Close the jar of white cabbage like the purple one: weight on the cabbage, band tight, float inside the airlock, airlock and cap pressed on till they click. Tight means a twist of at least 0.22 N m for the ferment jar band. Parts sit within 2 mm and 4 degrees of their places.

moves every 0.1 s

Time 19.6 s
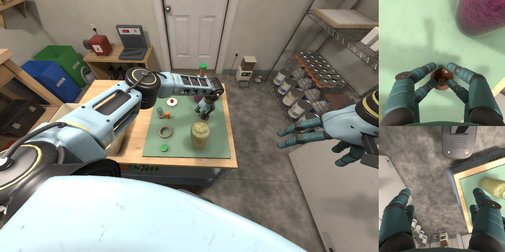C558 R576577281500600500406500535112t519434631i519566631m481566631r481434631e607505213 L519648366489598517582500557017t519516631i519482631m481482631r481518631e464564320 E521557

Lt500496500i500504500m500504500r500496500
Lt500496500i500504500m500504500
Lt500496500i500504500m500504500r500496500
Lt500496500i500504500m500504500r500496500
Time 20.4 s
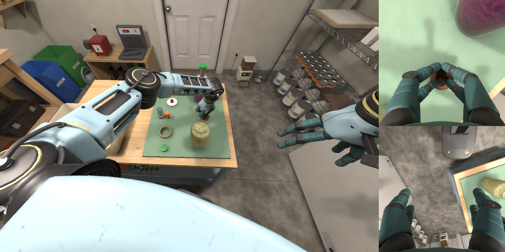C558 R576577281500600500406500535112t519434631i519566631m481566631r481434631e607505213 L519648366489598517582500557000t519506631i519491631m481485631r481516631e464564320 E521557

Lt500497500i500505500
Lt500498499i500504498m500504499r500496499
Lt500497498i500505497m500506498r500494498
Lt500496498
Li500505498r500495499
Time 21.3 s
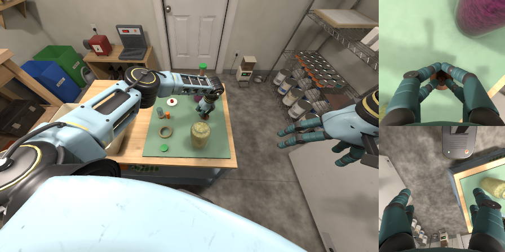C558 R576577281500600500406500535112t519434631i519566631m481566631r481434631e607505212 L519647366489598517582500557000t519505631i519492631m481486631r481514631e464564320 E521557

L499469499500499500500i500504498
L498457499500498500500
L499446499500496500500
L498442497499495500500t500498499
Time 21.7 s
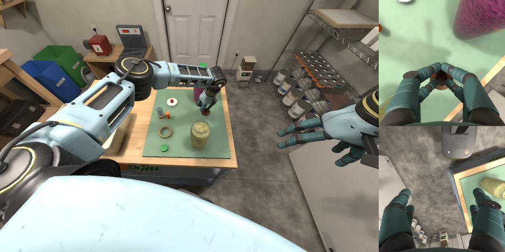C558 R576577281500600500406500535112t519434631i519566631m481566631r481434631e607505212 L519633366488598517580499559000t519505631i519492631m481486631r481514631e461558322 E521557

Re500500501 L497443494499494500500e493469503
L496449490499494501500
L495454486500495501500
L494459481500495501500
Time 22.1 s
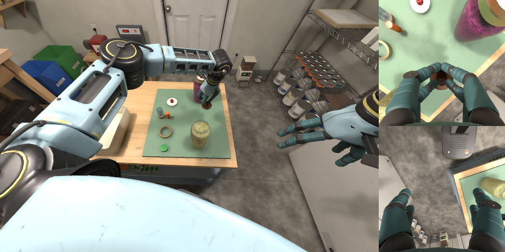C558 R576576281500600500406500535112t519434631i519566631m481566631r481434631e607505212 L519617363487598516577500564000t519505631i519492631m481486631r481514631e458548323 E521557

L492463476500495500500
L491466470500495500500
L489468463500494500500
L487469455499493500500
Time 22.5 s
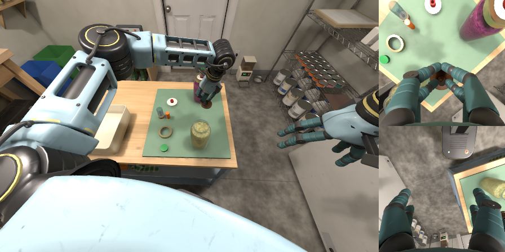C558 R576576281500600500406500535112t519434631i519566631m481566631r481434631e607505212 L516607354486598516573499568000t519505631i519492631m481486631r481514631e452541323 E521557

L485469447499493500500
L483470443499493501500
L483473443499493501500
L484479447499493501500t500498499
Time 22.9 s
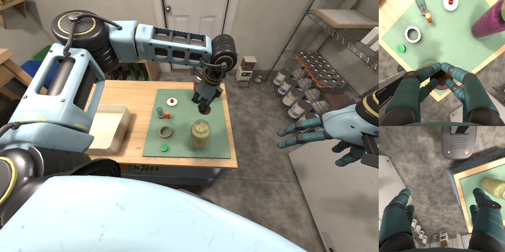C558 R576576281500600500406500535112t519434631i519566631m481566631r481434631e607505213 L512599339486598515569499573000t519505631i519492631m481486631r481514631e444536323 E521557

L486488454499494501500
L489499463
L491510471499497500500
L494517480
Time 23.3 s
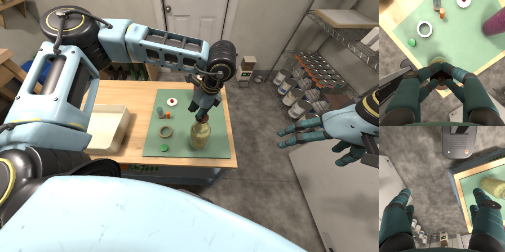C557 R576576281500600500406500535112t519434631i519566631m481566631r481434631e607505213 L508597326484598514565499576000t519505631i519492631m481486631r481514631e441534322 E521557

L496521488
L498518493i500503499
Le501503501
L499505498
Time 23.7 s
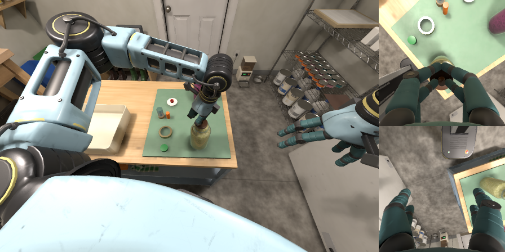C558 R576577281500600500406500535112t519434631i519566631m481566631r481434631e607505213 L508603324484598513564500577000t519505631i519492631m481486631r481514631e441536323 E521557

Li500503498
hold
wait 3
L500502499
L501505499
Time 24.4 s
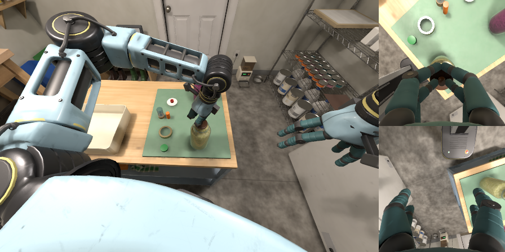C557 R576577281500600500406500535112t519434631i519566631m481566631r481434631e607505213 L508603324484598513564500577000t519505631i519492630m481486631r481514631e441536323 E521557

L501510498
L501513499
L500514499
L499514499500500500500
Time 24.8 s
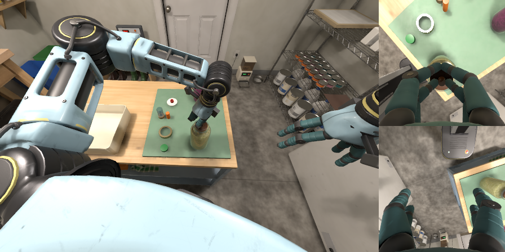C557 R576577281500600500406500535112t519434631i519566631m481566631r481434631e607505213 L508607323484598513564500577000t519505631i519492630m481486631r481514631e442538323 E521557

L499513499i500504499
L499511499
L499507499
hold
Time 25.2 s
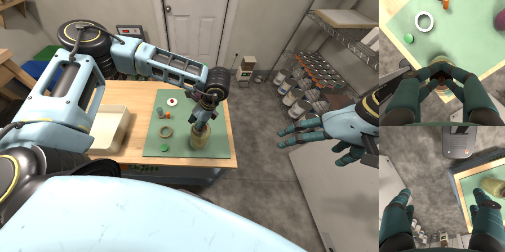C558 R576577281500600500406500535112t519434631i519566631m481566631r481434631e607505213 L508611323484598513564500577000t519505631i519492631m481486631r481514631e443539324 E521557

L499501499
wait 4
Lt500500499i500502499m500504499r500497499
Lt500507500i500496500m500500499r500500499
Lt500514501i500489501m500496501r500504500
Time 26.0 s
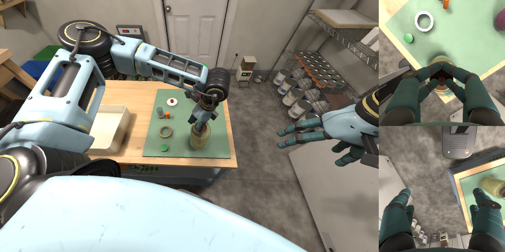C557 R576577281500600500406500535112t519434631i519566631m481566631r481434631e607505213 L508611323484598513564500577000t519507630i519492630m481486631r481515631e443540324 E521557

Lt500514501i500487501m500494501r500505500
Lr500505500
Li500495500m500497500
Lt500501500
hold
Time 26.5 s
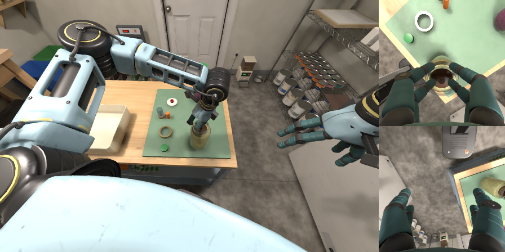C557 R576577281500600500406500535112t519434631i519566631m481566631r481434631e607505213 L508611323484598513564500577025t519521631i519479631m481480631r481520631e443540324 E521557

L499498500t500499500i500501500
L499492499
L499484500
L498474501500499500500
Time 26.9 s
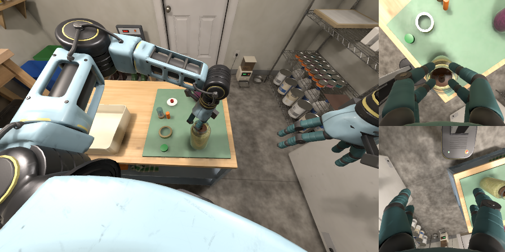C558 R576577281500600500406500535112t519434631i519566631m481566631r481434631e607505213 L508608323484598513564500577024t519520631i519480631m481480631r481520631e443539323 E521557

L497467503500498500500
L494468508500495500500
L490474514500492499500
L486486521499486499500
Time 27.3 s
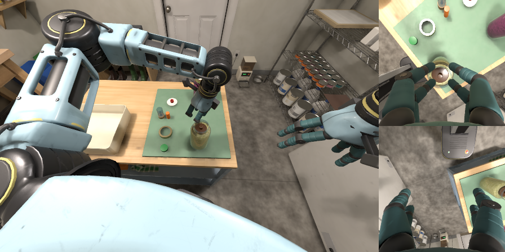C557 R576577281500600500406500535112t519434631i519566631m481566631r481434631e607505213 L507599326484598512560500580024t519520631i519480631m481480631r481520631e440535323 E521557

L481498528499480498500
L477511534498472497500e482506499
L474521540499465496500
L471529545499459496500
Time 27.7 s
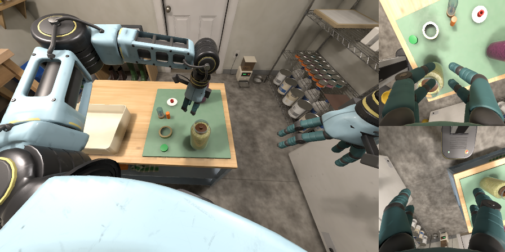C557 R576577281500600500406500535112t519434631i519566631m481566631r481434631e607505213 L500602337485599505534500594024t519520631i519480631m481480631r481520631e434537322 E521557

L469533548499455495500
L467536550500453495500
L466537551501452495500
L466538552502452495500
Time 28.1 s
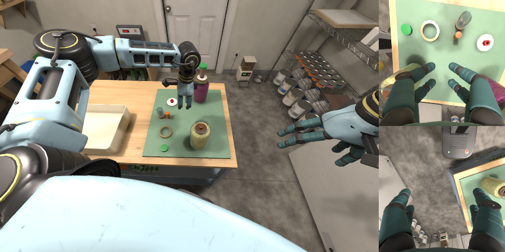C558 R576577281500600500406500535112t519434631i519566631m481566631r481434631e607505213 L491613352489599497484501599024t519520631i519480631m481480631r481520631e429543322 E521557

L466538552503451495500
L466538551503451495500
L466537551504451495500
L467537550505452496500
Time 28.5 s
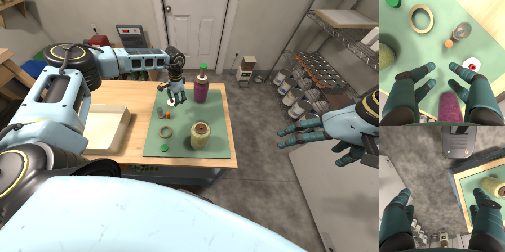C558 R576577281500600500406500535112t519434631i519566631m481566631r481434631e607505212 L480625368496600496437501577024t519520631i519480631m481480631r481520631e427550322 E521557

L468536549505454497500
L471534545505462498500
L474530540504472498500
L479524532503483499500
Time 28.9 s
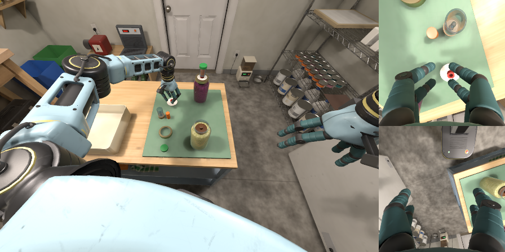C558 R576577281500600500406500535112t519434631i519566631m481566631r481434631e607505212 L471636383500600498411501546024t519520631i519480631m481480631r481520631e430556322 E521557

L484518525
L491511515
hold
hold
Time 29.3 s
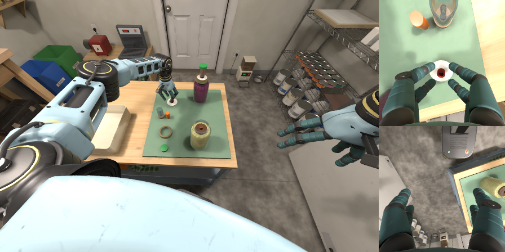C558 R576577281500600500406500535112t519434631i519566631m481566631r481434631e607504212 L468640388500600499409500542024t519520631i519480631m481480631r481520631e435560323 E521557

L500500499501500500500
hold
hold
L500499499
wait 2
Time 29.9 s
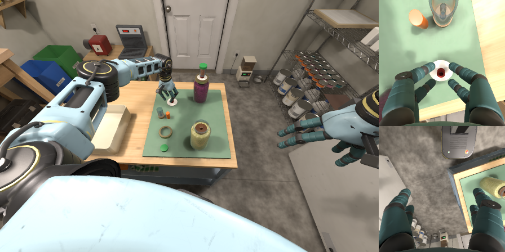C558 R576577281500600500406500535112t519434631i519566631m481566631r481434631e607504212 L468640388500600500409500542024t519520631i519480631m481480631r481520631e435560323 E521557

hold
hold
hold
L501499498
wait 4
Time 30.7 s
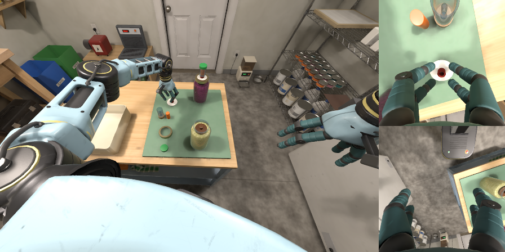C558 R576577281500600500406500535112t519434631i519566631m481566631r481434631e607504212 L468640388500600500409500542024t519520631i519480631m481480631r481520631e435560323 E521557

L500506499t500506500i500493500m500493500r500506500
L501513499
L501520498t500505500
L501522498
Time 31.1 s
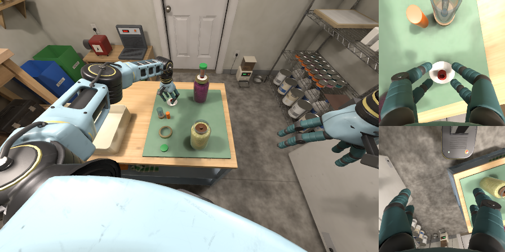C558 R576577281500600500406500535112t519434631i519566631m481566631r481434631e607505212 L469643388500600500409500542035t519526631i519474631m481474631r481525631e437562323 E521557

L500521498
L500517499
L499511499
hold
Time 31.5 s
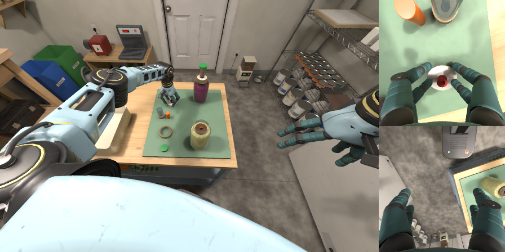C558 R576577281500600500406500535112t519434631i519566631m481566631r481434631e607504212 L469649388500600500409500542037t519526631i519473631m481473631r481526631e440566322 E521557

L500502498
hold
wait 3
Lt500494500i500506500m500505500r500495500
L499499499
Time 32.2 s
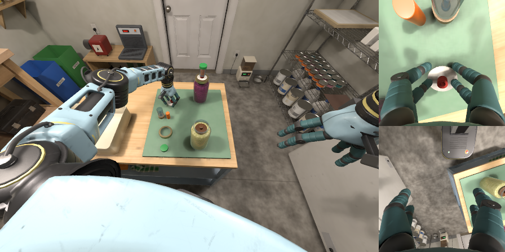C558 R576577281500600500406500535112t519434631i519566631m481566631r481434631e607505212 L469650388500600500409500542034t519525631i519474631m481474631r481526631e440566322 E521557

Lt500494500i500506500m500505500
Lt500494500i500506500m500505500r500495500
Lt500494500i500506500m500505500
Lt500494500i500506500m500505500r500496500
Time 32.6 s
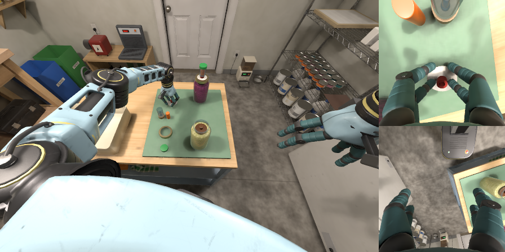C558 R576577281500600500406500535112t519434631i519566631m481566631r481434631e607504212 L469650388500600500409500542018t519517631i519482631m481480631r481520631e440566322 E521557

Lt500494500i500506500m500505500r500496500
Lt500494500i500506500m500505500r500496500
Lt500494500i500506500m500501500r500501500
Lt500494500i500506500r500501500
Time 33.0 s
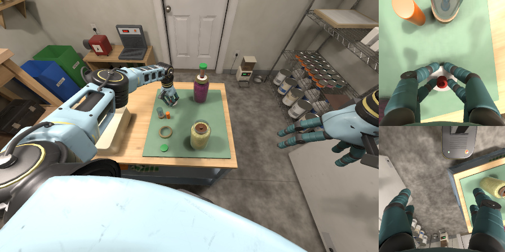C558 R576577281500600500406500535112t519434631i519566631m481566631r481434631e607505212 L469650388500600500409500542004t519509631i519489631m481483632r481518631e440566322 E521557

Lt500495500i500506500
Lt500499499i500502499m500503499r500498499
Lt500497498i500505497m500508497r500493498
Lt500494496i500510494m500513495r500488496
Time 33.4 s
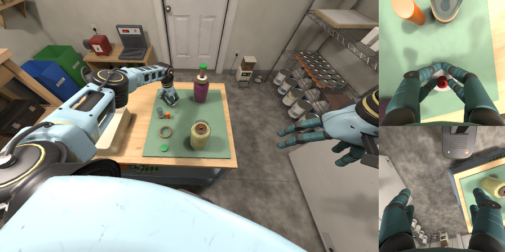C558 R576577281500600500406500535112t519434631i519566631m481566631r481434631e607504212 L469650388500600500409500542000t519506631i519492631m481484631r481518631e440566322 E521557

Lt500492496i500512494m500514494r500486495
Lt500498499i500503498m500505498r500495498
Li500503499m500505499r500495499
Li500502499
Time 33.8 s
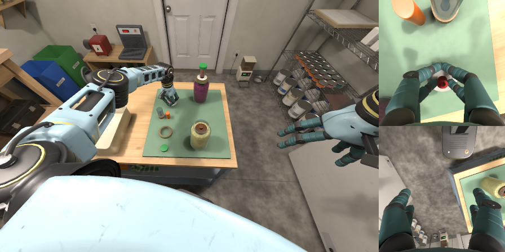C558 R576577281500600500406500535112t519434631i519566631m481566631r481434631e607504212 L469650388500600500409500542000t519506630i519493630m481485631r481518631e440566322 E521557

L500495498i500503499
L500489498500500501500
L501479497t500499499
L502469496
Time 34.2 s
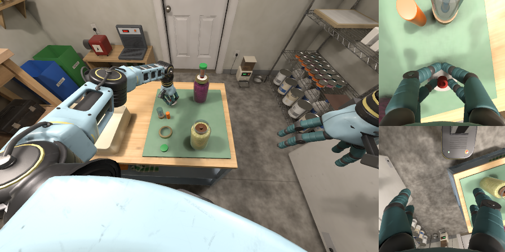C558 R576577281500600500406500535112t519434631i519566631m481566631r481434631e607504212 L469647388499600500409499542000t519506630i519492630m481485631r481518631e439565322 E521557

L503461492500502500500
L505457488500503500500
L508457482500505500500e478471499
L512460476500507500500t500498500
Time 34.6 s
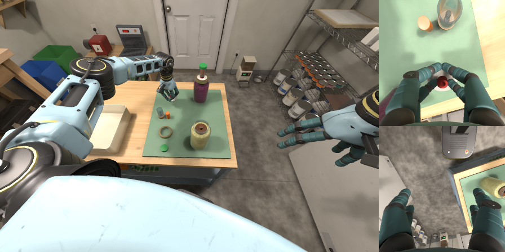C558 R576577281500600500406500535112t519434631i519566631m481566631r481434631e607505212 L471635385499600501410499544000t519506630i519493630m481485631r481518631e432557323 E521557

L516463468499508500500t500497500
L520466461499510500500
L525467453499511500500
L529467446499512500500t500498499
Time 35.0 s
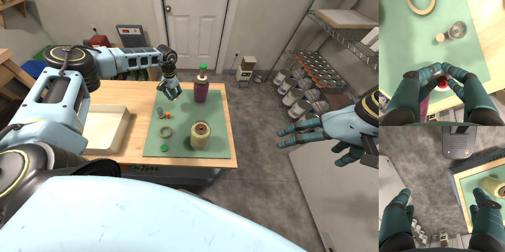C558 R576577281500600500406500535112t519434631i519566631m481566631r481434631e607505213 L476624375499600501415499553000t519506631i519493631m481485631r481518631e425550321 E521557

L532466442499513500500
L533466439499513500500
L533466438499513500500
L533467437499513500500
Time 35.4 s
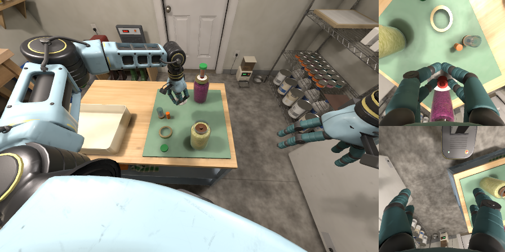C558 R576577281500600500406500535112t519434631i519566631m481566631r481434631e607505213 L486614357499600501423499564000t519506631i519493631m481485631r481518631e421544320 E521557

L533467437499513500500
L534466437499514500500e511482501
L533468438498514500500e516481502
L532470440498513500500
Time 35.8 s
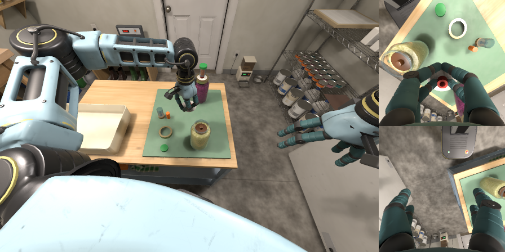C558 R576577281500600500406500535112t519434631i519566631m481566631r481434631e607504213 L497604338499600501433498574000t519506631i519493631m481485631r481518631e423539320 E521557

L529476445498511500500
L526485451499509500500
L521497460
L516508470499504499500
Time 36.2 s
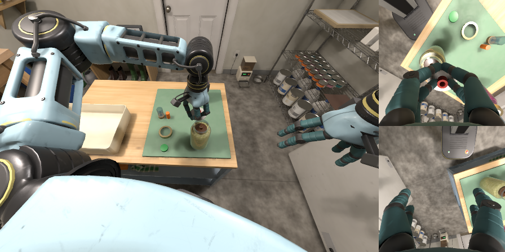C557 R576576281500600500406500535112t519434631i519566631m481566631r481434631e607504213 L505598323499600501441499581000t519506631i519493631m481485631r481518631e430535321 E521557

L510516480
L505521488
L502519493
hold
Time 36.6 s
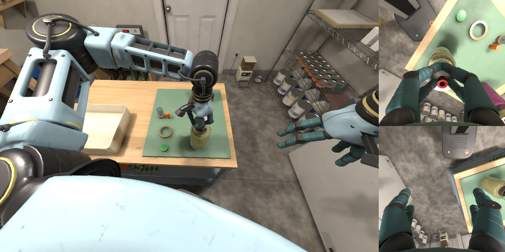C557 R576576281500600500406500535112t519434631i519566631m481566631r481434631e607504213 L508603318499600500442500582000t519506631i519493631m481485631r481518631e433537322 E521557

L499506498
L499502499
hold
hold
hold
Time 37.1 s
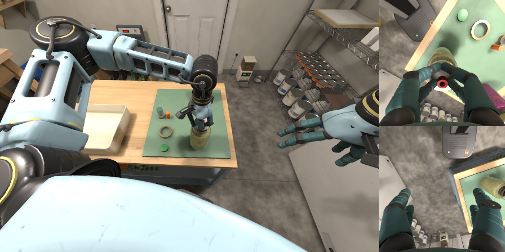C557 R576576281500600500406500535112t519434631i519566631m481566631r481434631e607505213 L508605318500600500442500582000t519506631i519493631m481485631r481518631e433537322 E521557

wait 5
L499502499
L499505499
L499507499
L499508499
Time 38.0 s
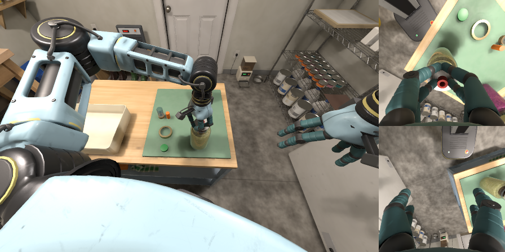C557 R576576281500600500406500535112t519434631i519566631m481566631r481434631e607504213 L508606318500600500442500582000t519506631i519493631m481485631r481518631e433538322 E521557

L499508499
L499507499t500499499
L499505499
hold
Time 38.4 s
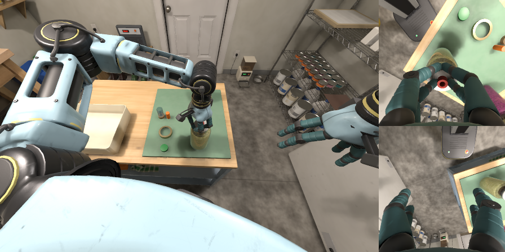C557 R576576281500600500406500535112t519434631i519566631m481566631r481434631e607504213 L508609318500600500442500582000t519506630i519493631m481485631r481518631e433539322 E521557

L499501499t500498499
hold
hold
Lt500500499i500501499m500504498r500495498
Lt500508501i500493500m500499499r500500499
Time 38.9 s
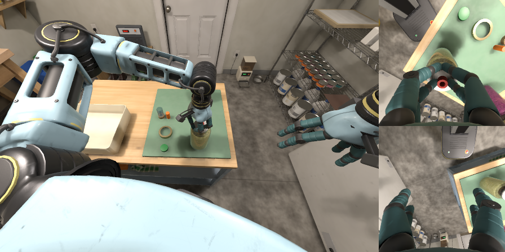C557 R576576281500600500406500535112t519434631i519566631m481566631r481434631e607504213 L508609318500600500442500582000t519507630i519492630m481484631r481518631e433539322 E521557

Lt500516501i500485501m500493500r500505500
Lt500517501i500483501m500491500r500507500
Lm500492500
Li500494500
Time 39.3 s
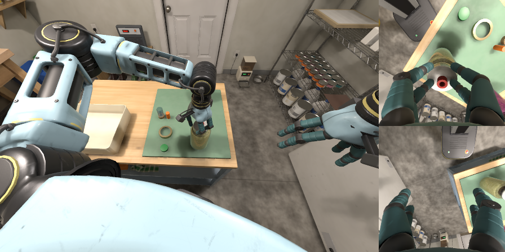C557 R576576281500600500406500535112t519434631i519566631m481566631r481434631e607504213 L508609318500600500442500582032t519524631i519476631m481476631r481524631e433539322 E521557

Lm500498500
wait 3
L498492500t500512500i500488500m500488500r500511500
L497484500t500523500i500476500m500477500r500523500
L492476502500499500500t500525500i500474500m500474500r500526500
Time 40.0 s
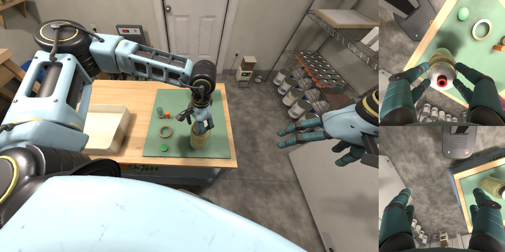C558 R576576281500600500406500535112t519434631i519566631m481566631r481434631e607504213 L508607318500600500442500582054t519536632i519465632m481465632r481534632e433539322 E521557

L485474505500498500500
L476478509500496500500
L468484513500493500500
L459494517500490500500
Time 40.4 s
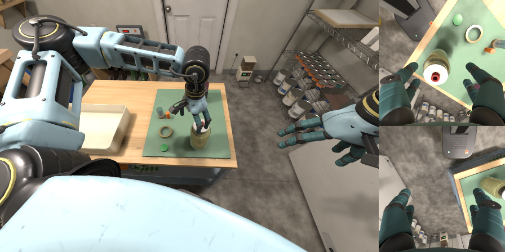C557 R576577281500600500406500535112t519434631i519566631m481566631r481434631e607505213 L502600320500600500439500580088t519552631i519448632m481448631r481552631e426537320 E521557

L450502520500488501500e455504483
L443508523500487501500
L441512524500486501500
L445515523500486500500
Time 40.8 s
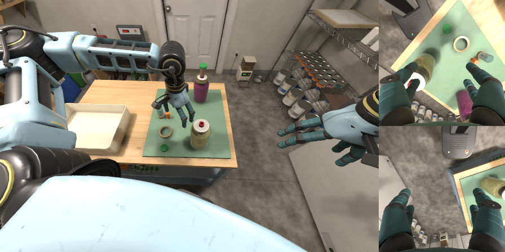C557 R576576281500600500406500535112t519434631i519566631m481566631r481434631e607505213 L488601326500600500431500572089t519552631i519447631m481447631r481553631e411539314 E521557

L451518520501487501500
L458523517501488501500
L464529514501489501500
L472535511501489501500
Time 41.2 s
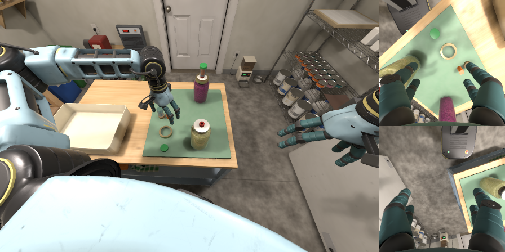C557 R577576281500600500406500535112t519434631i519566631m481566631r481434631e607505213 L473607333500600500421500562089t519552631i519447631m481447631r481553631e401544307 E521557

L478541508500489500500
L485548505500488500500
L491554503501488500500e504513504
L495557501501489500500e508512508
